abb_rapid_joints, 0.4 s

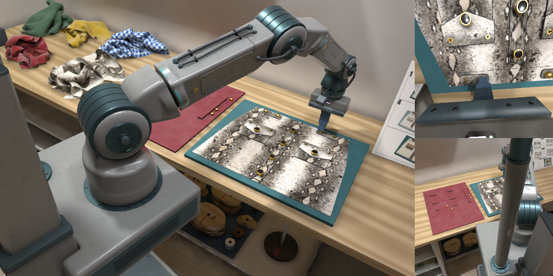R joints 17 69 13 56 -15 56 -15, 726 -131 40, 1 0 -100, -20 98 0, 0. Torso joints 522. Base. Camera -211 -485 712, 58 53 -62, 70 -72 4
MoveAbsJ [16.9,69.1,13.1,55.6,-14.8,56.3,-15.3], vmax, fine, tool0;
g_MoveTo 0.0;
Set_torso [522.1];
Set_base [0.0,0.0,0.0];

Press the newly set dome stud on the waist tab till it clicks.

MoveAbsJ [16.3,65.6,13.0,57.7,-14.1,58.0,-13.7], vmax, fine, tool0;
